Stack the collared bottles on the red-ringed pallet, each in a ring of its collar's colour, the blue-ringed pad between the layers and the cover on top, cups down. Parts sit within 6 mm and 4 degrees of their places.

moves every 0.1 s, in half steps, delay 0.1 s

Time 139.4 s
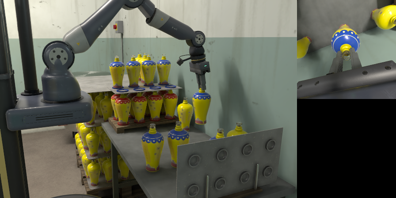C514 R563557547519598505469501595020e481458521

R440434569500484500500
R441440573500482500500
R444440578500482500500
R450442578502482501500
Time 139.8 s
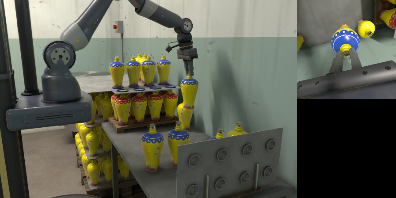C514 R551543563518598507457501590020e471450526

R453442583502482501500
R457440584500482500500
R462442585501482498500
R466442588502482499500
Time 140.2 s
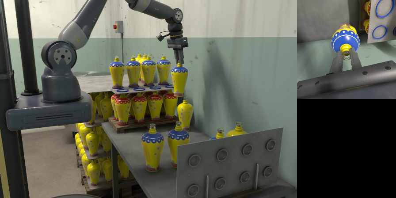C514 R542531582517598510445501584020e464448532

R470442589502482501500
R475448591500484500500
R480454596500484500500
R485474595500486500500
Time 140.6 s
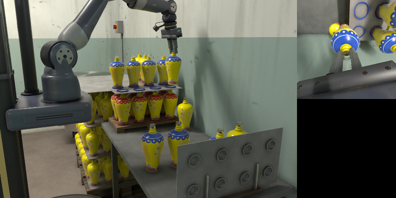C514 R537520603515598512435501576020e464452541

R489504588502488499500
R493526564502490499500
R498532531
R498524506
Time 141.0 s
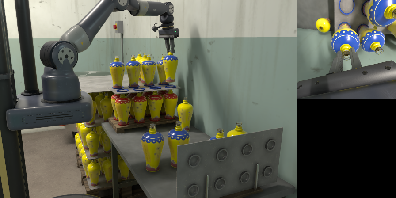C514 R535524618515598513430501571020e466461550

hold
R499498498
hold
hold
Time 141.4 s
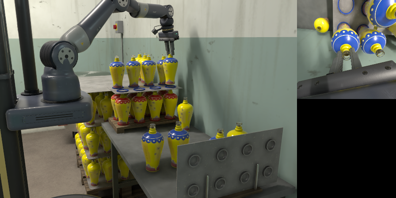C514 R535526618515598513430501571020e467461550

hold
hold
R500496494
hold
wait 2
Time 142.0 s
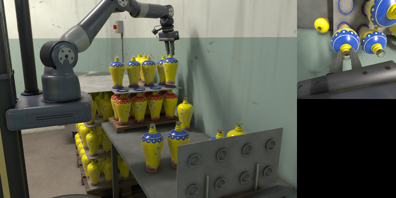C514 R535526618515598513430501571020e466461550

R501506498
R501516498
R501520496
R499514496
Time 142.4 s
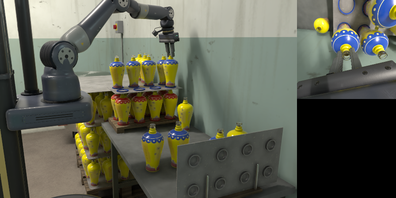C514 R536529618515598513430501571020e467462551

R499506498
hold
hold
hold
R499498498500500500527
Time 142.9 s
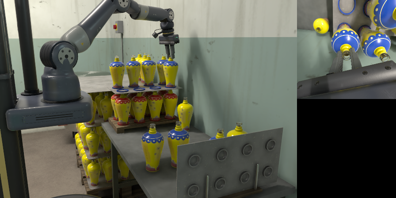C514 R536530618515598513430501571020e467462551

hold
hold
hold
hold
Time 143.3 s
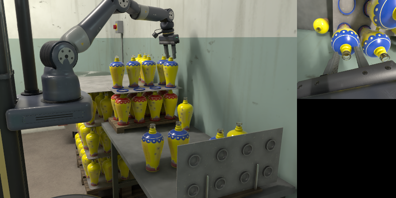C514 R536530618515598513430501571048e467462551

hold
R499490496
R500476494
R499460479500502500500
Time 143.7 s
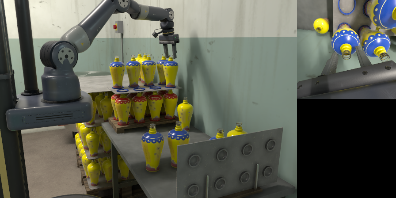C514 R536528617514598513430501571047e467462550

R498448452500506500500
R498458423500510500500
R497490402499512502500
R497522396497514503500
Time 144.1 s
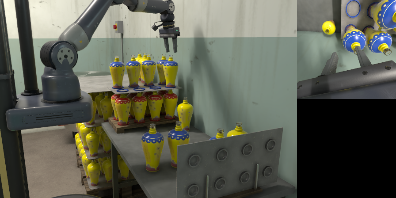C514 R535521603515598512435501576047e463451541

R498538394497514503500
R497544396497514503500
R497546396497516503500
R497546398497516503500
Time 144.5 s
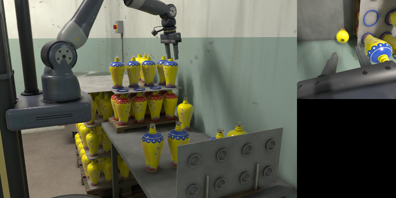C514 R535531580513599509444500583047e461444530

R496546399497516505500
R496546399496518507500
R496546399496520507500
R497546398496520507500
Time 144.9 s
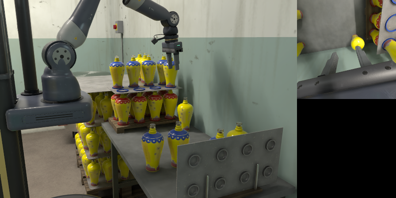C514 R534542558510599505456500590047e462442522

R497548398496520507500
R496548399497520505500
R496546399497520505500
R497546398497522505500
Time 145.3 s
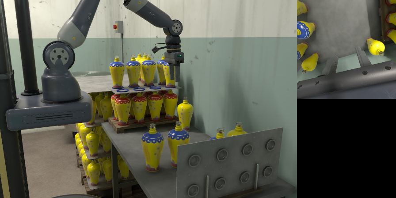C514 R533552536505600502470500595047e465443515

R497548398498524506500
R497548398499524504500
R497546402499522504500
R497546402499524502500
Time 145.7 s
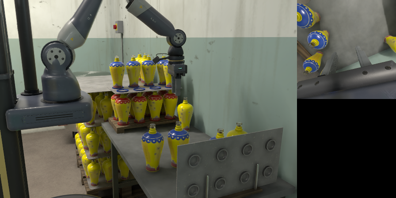C514 R532563514502600500487500599047e471445506

R498548400498524501500
R499544402498524501500
R498544406500522500500
R498536425500518500500
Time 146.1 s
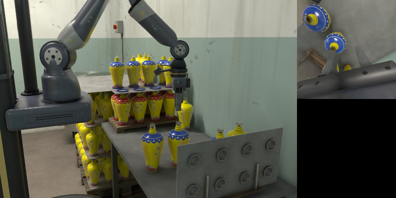C514 R532573493501600500505500600047e477450496

R498524448498514499500
R499512473498508499500
R499504489
hold
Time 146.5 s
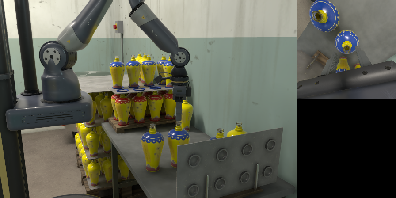C514 R532577485500600500512500599047e479452492

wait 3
R499498502
hold
R499500502
hold
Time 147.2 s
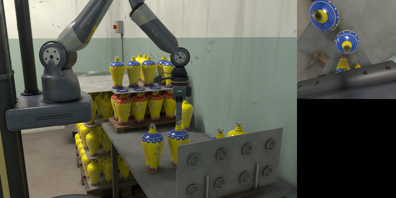C514 R532577486500600499512501599047e479452492

hold
R498518499
R496538499
R498540499
R498530499
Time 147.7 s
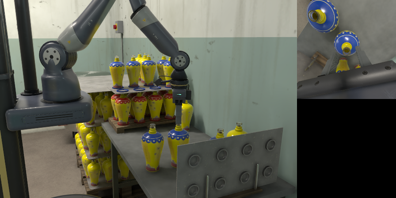C514 R532583486500600499512501599047e483456492

R498516499
hold
hold
R499498502500500500460
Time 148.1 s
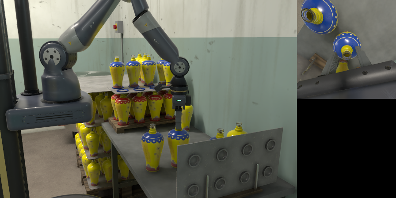C514 R532586486500600499512501599047e484457492

R499498502500500500460
R498498499500500500460
R498498499500500500464
hold
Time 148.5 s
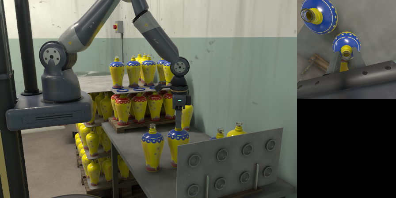C514 R532586486500600499512501599022e484457492

hold
hold
R499486504
R497470512500496500500
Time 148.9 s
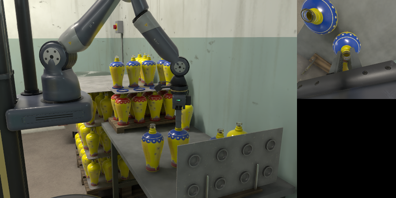C514 R532585486500600499511501599020e483456492

R493448535501490498500
R488434559501486498500
R484432576500482500500
R485436585500478500500
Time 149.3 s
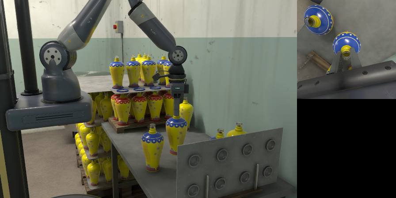C514 R530572498501600499501501600020e475448499

R484442591500476500500
R483444595500476500500
R483446595502476501500
R483446595502474501500
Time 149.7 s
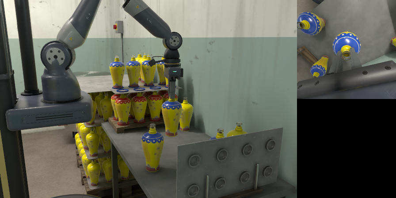C514 R526560519501600499483501599020e466442509

R481446592500476500500
R483446593500476500500
R485446593500476500500
R483446595502476501500
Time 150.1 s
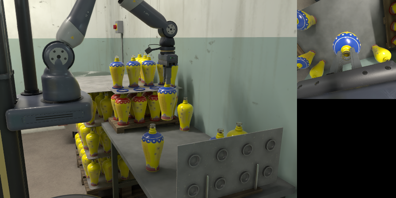C514 R523549539500600499465501594020e459439516

R483446593502478501500
R483446593500478500500
R484448591501478498500
R483446593502478499500
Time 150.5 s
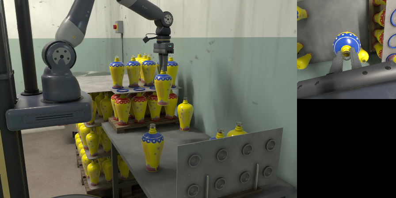C514 R520537561501600499449501586020e455438523

R484446591502480501500
R483446593500480500500
R483446595500482500500
R483448595500482500500
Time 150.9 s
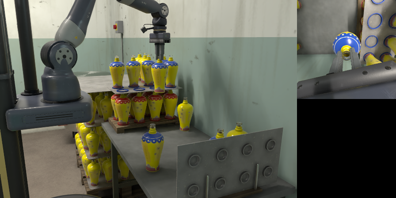C514 R516526582501600499437501578020e454441531

R483454595502482501500
R485464595502482499500
R484492589501484498500
R485520577500488500500
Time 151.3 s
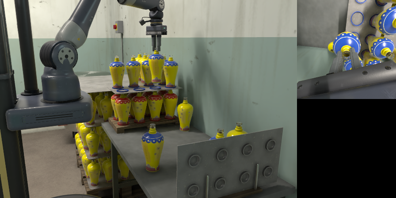C514 R513519603501600499427501569020e455447542

R492532544502492501500
R496530515
R498516499
hold
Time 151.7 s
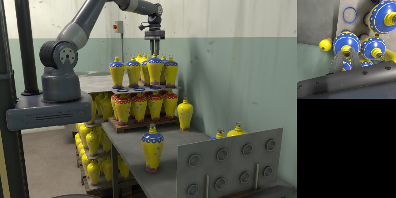C514 R512526609501600500425501566020e457451546

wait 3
R499496496
R500496494
R500496494
hold
